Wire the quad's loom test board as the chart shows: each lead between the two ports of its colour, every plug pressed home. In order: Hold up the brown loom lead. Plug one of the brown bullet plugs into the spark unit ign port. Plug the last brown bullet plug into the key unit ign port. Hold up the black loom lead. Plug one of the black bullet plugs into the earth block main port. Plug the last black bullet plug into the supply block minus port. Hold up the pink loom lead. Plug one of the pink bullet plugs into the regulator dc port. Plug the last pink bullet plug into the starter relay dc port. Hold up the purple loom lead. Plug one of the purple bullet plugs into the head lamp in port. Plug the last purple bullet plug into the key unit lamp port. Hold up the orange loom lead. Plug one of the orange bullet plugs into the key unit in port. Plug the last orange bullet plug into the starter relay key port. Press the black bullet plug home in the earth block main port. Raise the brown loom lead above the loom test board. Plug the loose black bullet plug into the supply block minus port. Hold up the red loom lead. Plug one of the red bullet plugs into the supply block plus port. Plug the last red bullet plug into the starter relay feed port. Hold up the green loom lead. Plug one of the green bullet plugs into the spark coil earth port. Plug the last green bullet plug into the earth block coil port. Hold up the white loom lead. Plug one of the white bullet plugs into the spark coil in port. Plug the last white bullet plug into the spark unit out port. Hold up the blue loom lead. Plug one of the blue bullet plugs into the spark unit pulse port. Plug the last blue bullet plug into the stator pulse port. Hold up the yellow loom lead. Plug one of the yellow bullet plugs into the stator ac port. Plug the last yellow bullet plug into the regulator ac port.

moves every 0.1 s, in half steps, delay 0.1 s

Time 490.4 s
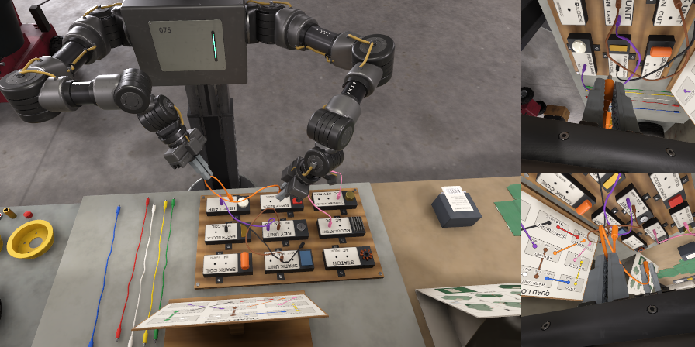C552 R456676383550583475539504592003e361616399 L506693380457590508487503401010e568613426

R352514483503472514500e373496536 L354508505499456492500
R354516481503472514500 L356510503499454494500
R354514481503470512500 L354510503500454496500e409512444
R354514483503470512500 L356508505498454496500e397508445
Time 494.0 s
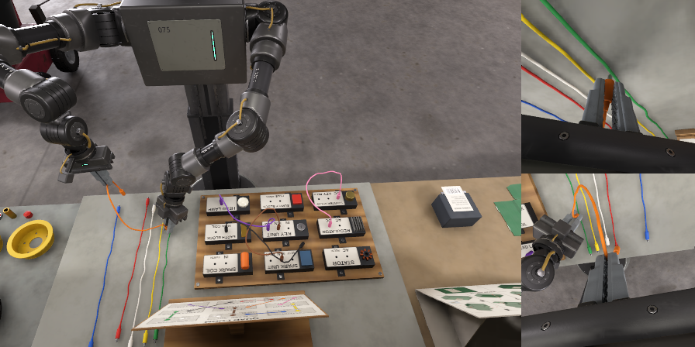C552 R391685387506600501403506477002e335597412 L417753383471590468574500433010e490658412

R544488520497454508500e555466485
R540482516498472504500e552458493
R535482513500484504500e542468494
R531482509500492502500e532480495
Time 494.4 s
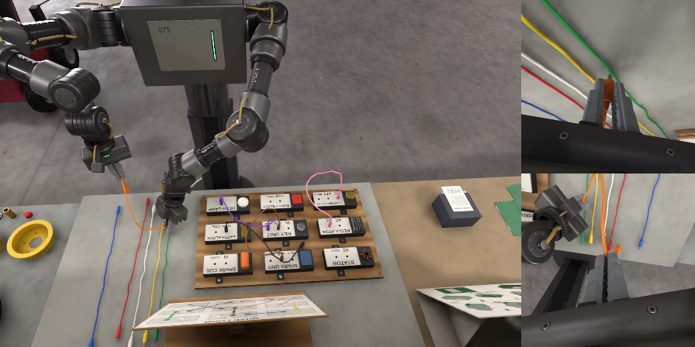C552 R399682391500600500411500454002e345590409 L417753383471590468574500433010e490658412

R531482507500496500500e526484498
R531480507
R531480507
R531478507
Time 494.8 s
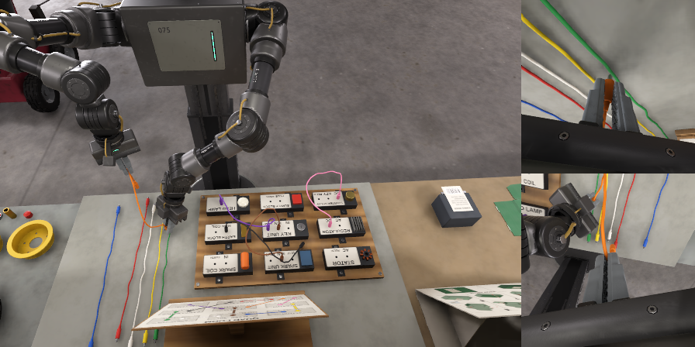C552 R405679392500600500412500453002e350587409 L417753383472590468574500433010e490658412

R531480507
R529480507
R525484508
R514490505
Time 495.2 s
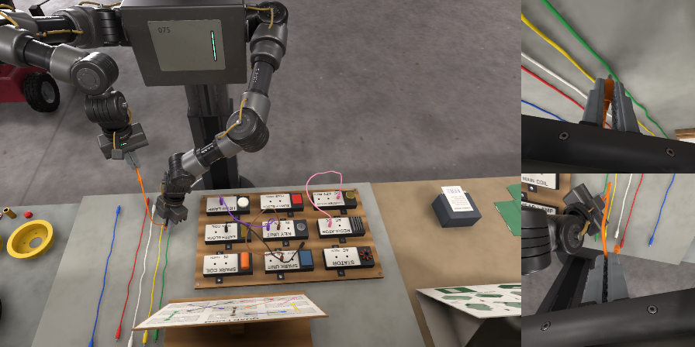C552 R411675394500600500412500453002e355585409 L417753383471590468574500433010e490658412

hold
hold
hold
R500500500
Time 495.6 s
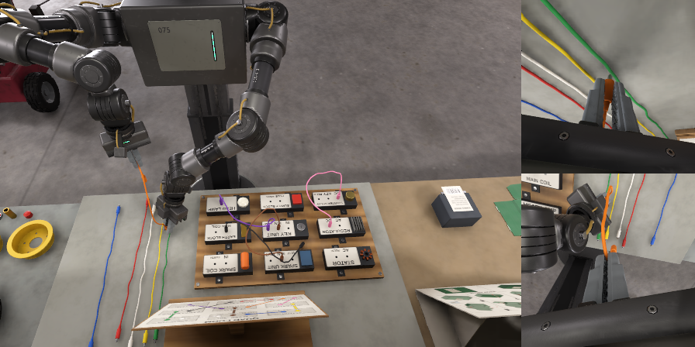C552 R412674394500600500412500453002e356584409 L417753383471590468574500433010e490658412

L500500500500500500533
hold
hold
hold
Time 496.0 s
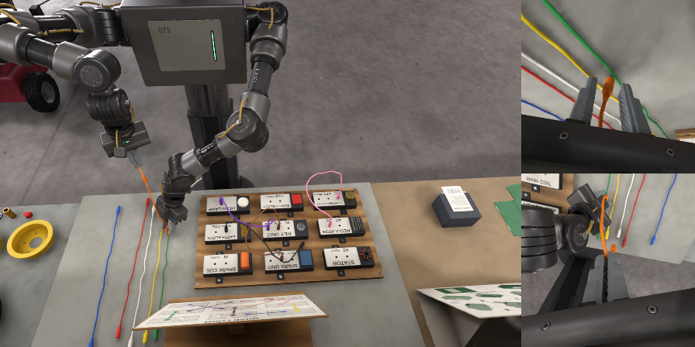C552 R412674394500600500412500453002e356584409 L417753383471590468574500433042e490658412

hold
hold
hold
hold
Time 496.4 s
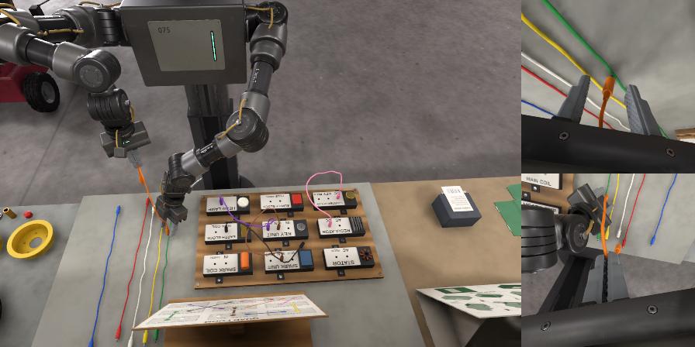C552 R412674394500600500412500453002e356584409 L417753383471590468574500433043e490658412

L500500502500500500526
L509492511
L522480524
L533468535e539474484
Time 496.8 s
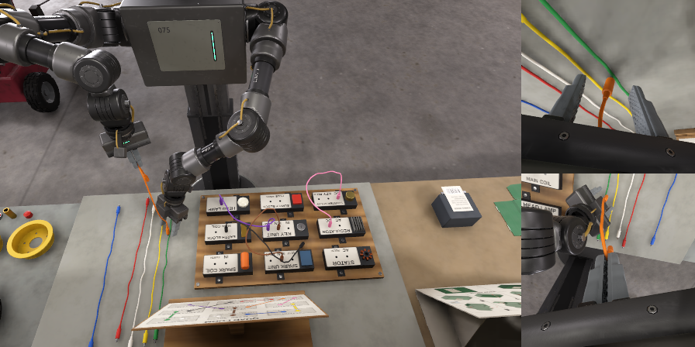C552 R412674394500600500412500453002e356584409 L418751385471590468574500433068e493657411

L540464545
L540464545
L534470539
L522480524
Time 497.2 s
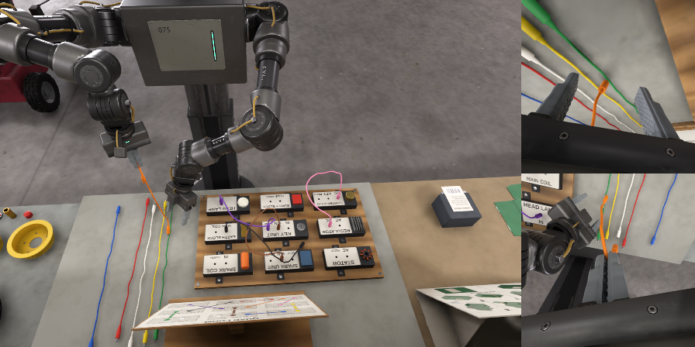C552 R412674394500600500412500453002e356584408 L426744393471590468574500433069e502653409

L511492511
hold
hold
hold
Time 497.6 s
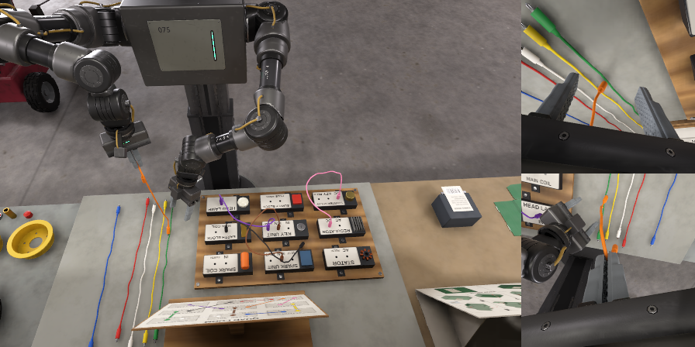C552 R412674394500600500412500453002e356584408 L428743395471590468574500433069e504652408

hold
hold
hold
hold
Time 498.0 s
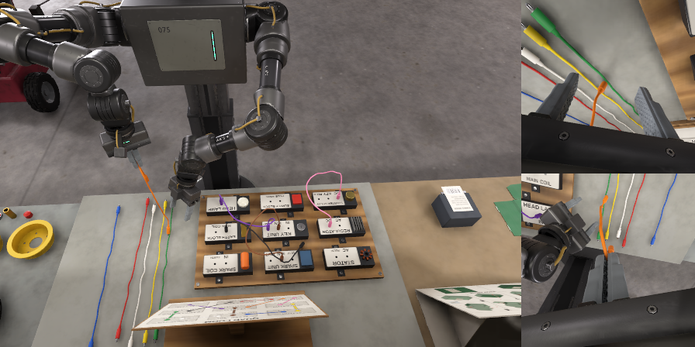C552 R412674394500600500412500453002e356584408 L428743395471590468574500433069e504652408

L489512489498500500474
L478526478496498502500
L469538469494498505500
L465540463495500507500
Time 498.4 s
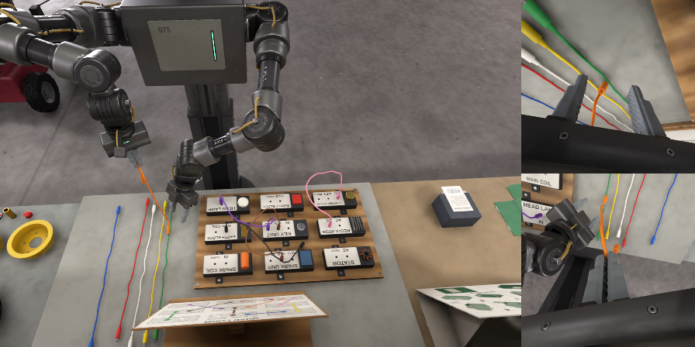C552 R412674394500600500412500453002e356584408 L424747391470589466575500434043e500656410

L465536463494500505500
L467528465e463514511
L473520470
L478512476498500502500
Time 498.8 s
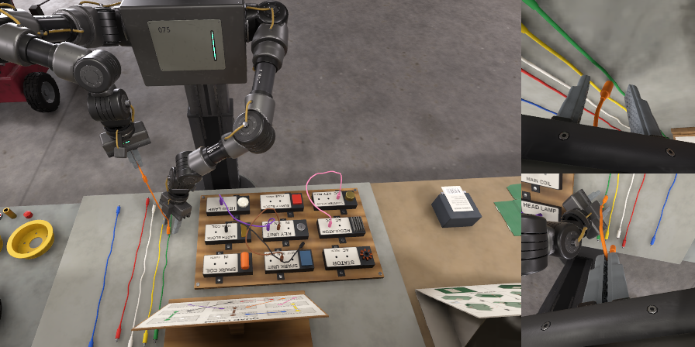C552 R412674394500600500412500453002e356584408 L417754384469588464575500434043e493660412

L487506487
hold
hold
L500498500500500500460
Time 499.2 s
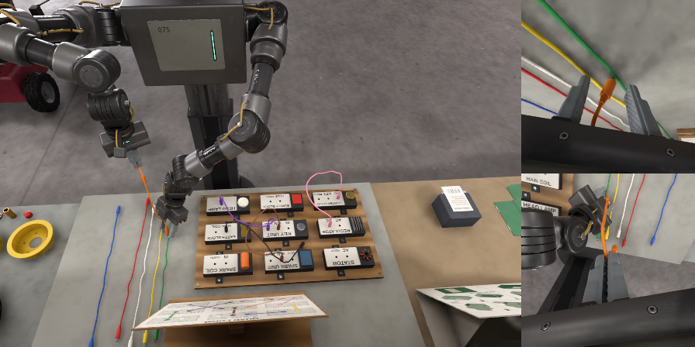C552 R412674394500600500412500453002e356584408 L415755382468588464575500434043e492661413

L500498500500500500460
L500500500500500500460
L500500500500500500463
hold
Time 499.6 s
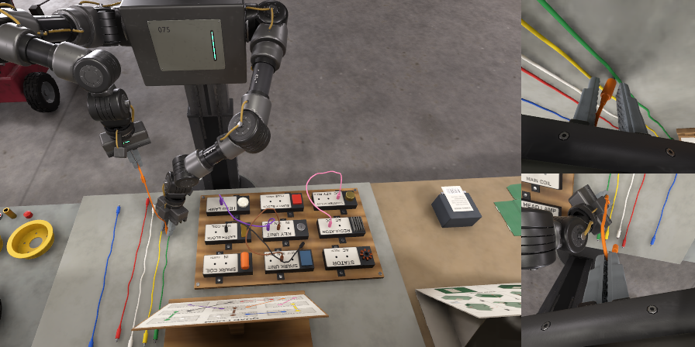C552 R412674394500600500412500453002e356584408 L415754382468588464575500434011e492660413

hold
hold
hold
hold
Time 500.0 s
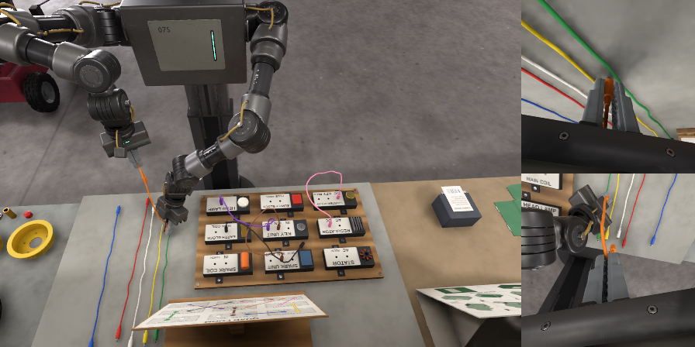C552 R412674394500600500412500453002e356584408 L415755382468588464575500434010e491661413

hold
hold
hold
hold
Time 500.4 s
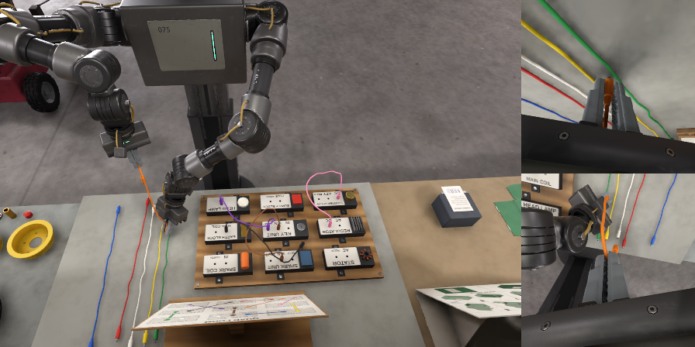C552 R412674394500600500412500453002e356584408 L415755382468588464575500434010e491661413

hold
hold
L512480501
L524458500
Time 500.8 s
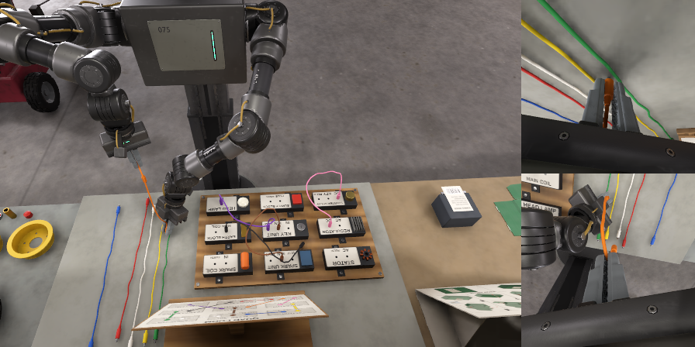C552 R412674394500600500412500453002e356584408 L416753382468588464575500434010e493660412

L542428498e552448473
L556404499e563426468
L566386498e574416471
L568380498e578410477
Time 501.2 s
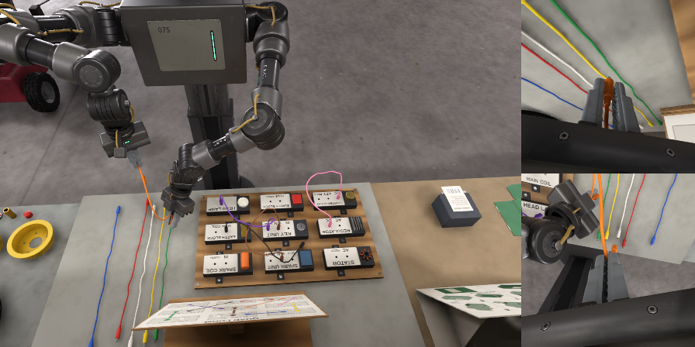C552 R412674394500600500412500453002e356584409 L427735382468587463575500434011e506647407

L570376498e577406485
R502500500500502500500 L570378498e572404493
R516502499498514498500 L572380499502502498500e574408501
R532506495495528494500 L580386501502506496500e579408509
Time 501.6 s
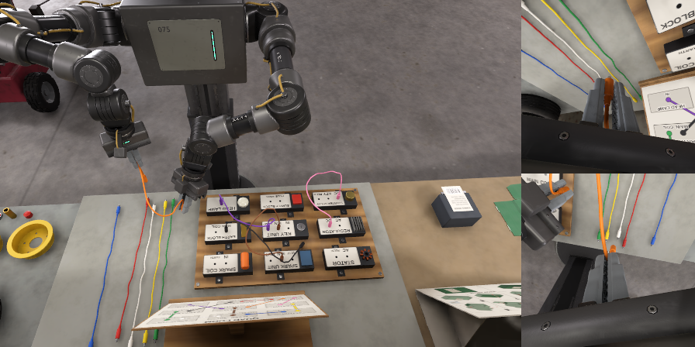C552 R413674394501600500410501456002e356585408 L441710381468588464575500433010e521627405

R555508491495548488500 L599404503501516492500e594414522
R575512489494566482500 L615426508503528488500
R589514488496578478500 L632456514504542482500
R595516485498584476500 L640480517506552479500
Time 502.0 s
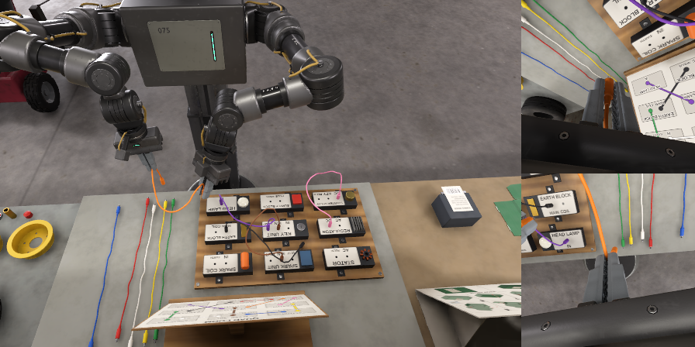C552 R427677392510599494401510497002e362590405 L463694383469590470561495421010e543613411

R595516483502586474500e544532480 L642496519506558479500e608476557
R593516486503584472500 L642500519506560481500e598478559
R591514486505584469500 L643502521507560483500e590484562
R591514486507584469500 L642502521507560485500e578488561
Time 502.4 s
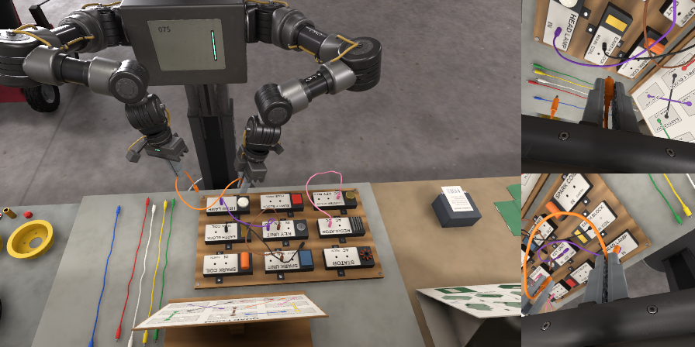C552 R447680388523596486421527554002e371597401 L493694387472595486523493403010e564609423

R593514486511582467500 L641502521507562487500e563484557
R593514486515580465500 L638506520507562491500
R593516486517580462500 L632530516507558493500
R593514484519578462500 L616562512508552495500
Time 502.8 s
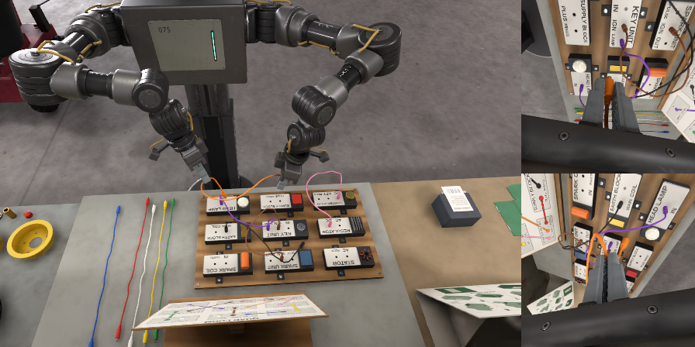C552 R466683385536591478471533590002e381607399 L521696391476597502480497402010e575608434

R593514484522578460500 L575600503506536497500
R591514484524574460500 L530624495502518498500e482560474
R585514486526570459500 L499632488
R577512487525562462500 L484622479
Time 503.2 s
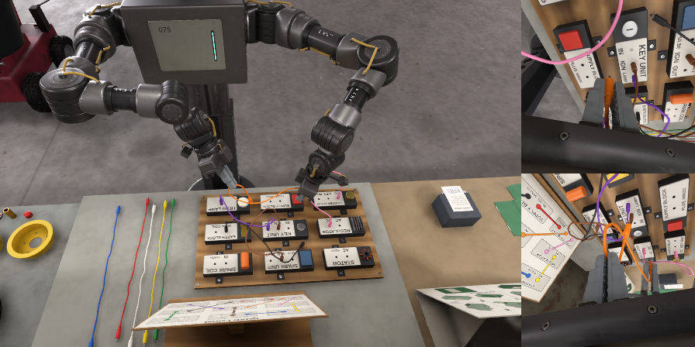C552 R485686382547584472529516594002e392619398 L531719391478597509463500407010e573619430

R557508491517546470500 L471602472
R538504495512530481500e520522502 L467582465
R518502498507514489500 L467560467
L472540474
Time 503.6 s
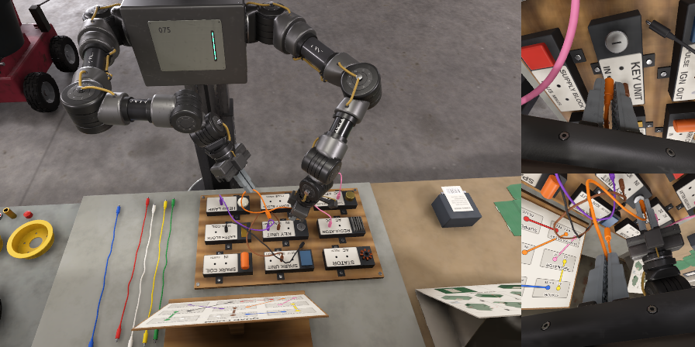C552 R494687381552579468552500585002e396626399 L525737385478597509463500407010e564632423

L483520486
L493506495500500500500
hold
L500498500
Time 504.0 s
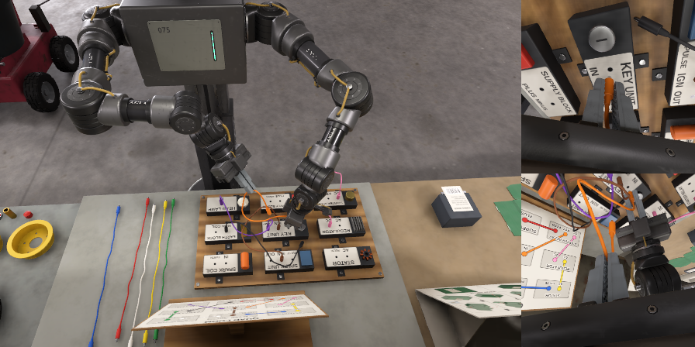C552 R494687381553579468552500585002e396626399 L523739383478597509463500407010e561634421

hold
hold
hold
hold
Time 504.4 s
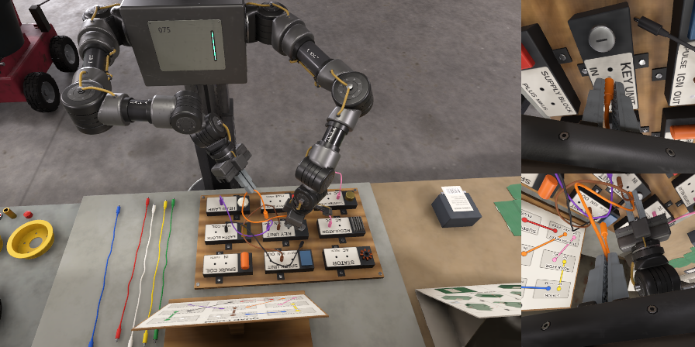C552 R494687381552579468552500585002e396626399 L523739383478597509463500407010e561634421

hold
hold
hold
hold
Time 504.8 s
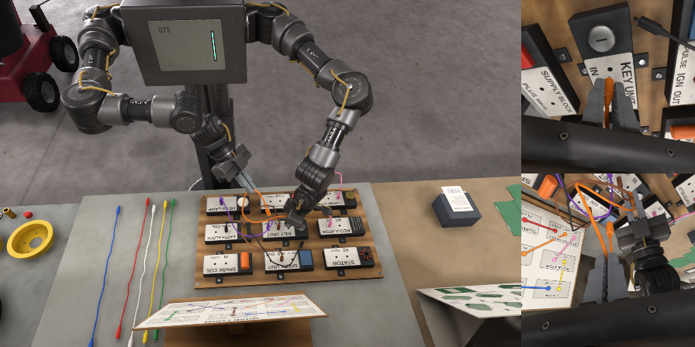C552 R494687381552579468552500585002e396626399 L523739383478597509463500407010e561634421

hold
hold
hold
hold
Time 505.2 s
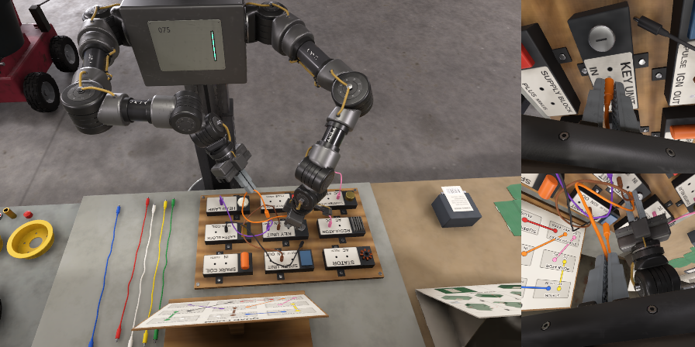C552 R494687381552579468552500585002e396626399 L523739383478597509463500407010e561634421

hold
hold
hold
hold
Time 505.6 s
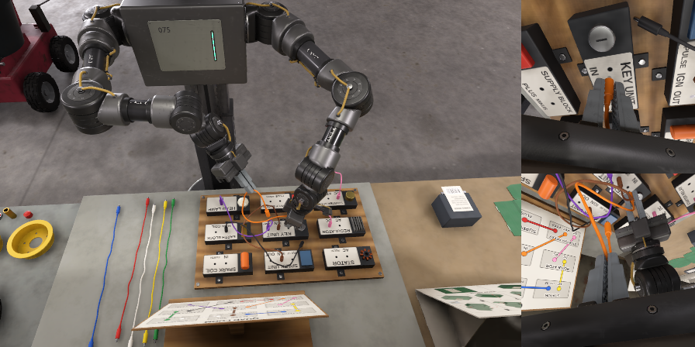C552 R494687381552579468552500585002e396626399 L523739383478597509463500407010e561634421

hold
hold
L500512500
L500524498
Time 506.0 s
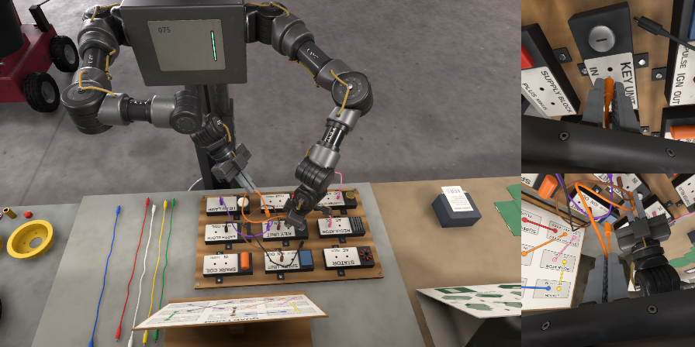C552 R494687381552579468552500585002e396626399 L523740382478597509463500407010e561634421

L500530500
L500526500
L500524500
L500526500
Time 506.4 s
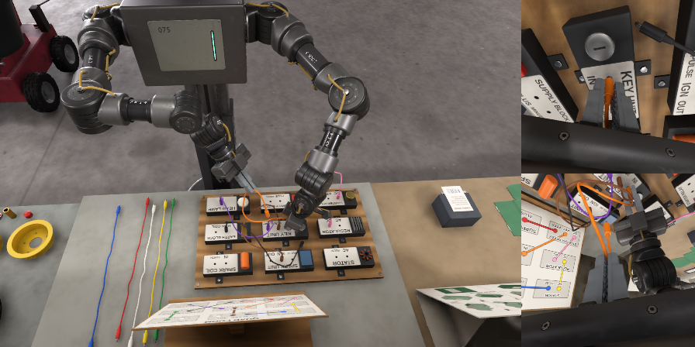C552 R494687381552579468552500585002e396626399 L523744383478597509463500407010e559638420

hold
L500518500500500502500
hold
hold
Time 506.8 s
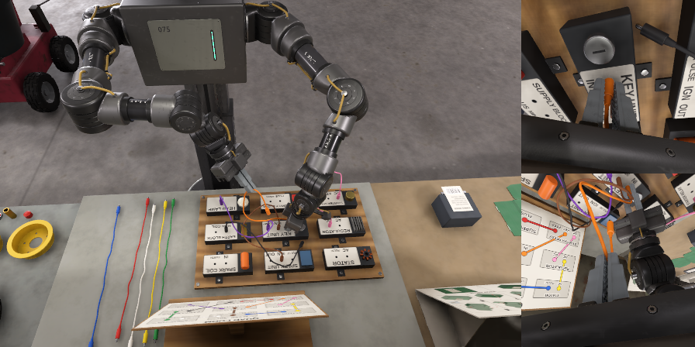C552 R494687381552579468552500585002e396626399 L523746383477597509463500407010e559639421

hold
L500504500
L500496500
L498494500
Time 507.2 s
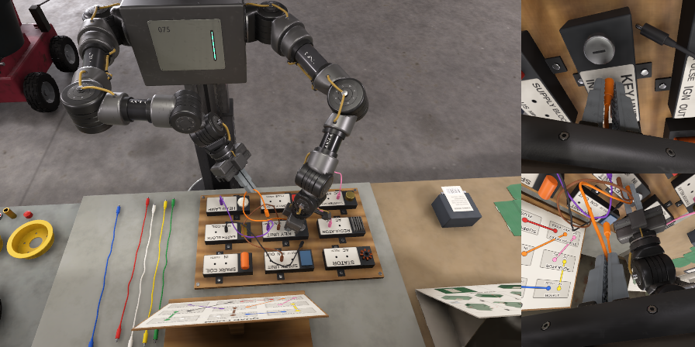C552 R494687381552579468552500585002e396626399 L523746383477597509463500407010e560639421

hold
hold
hold
hold
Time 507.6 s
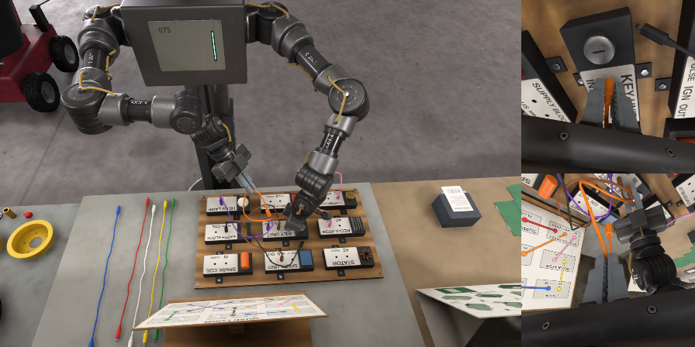C552 R494687381552579468552500585002e396626399 L523746383477597509463500407010e560639421

hold
hold
hold
hold
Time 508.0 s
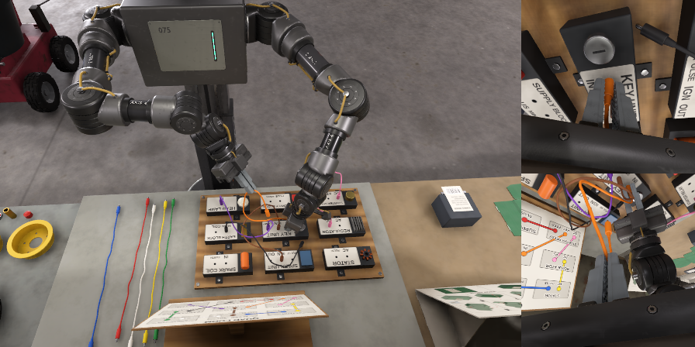C552 R494687381552579468552500585002e396626399 L523746383477597509463500407010e560639421

hold
hold
L500496500500500500513
L500500500
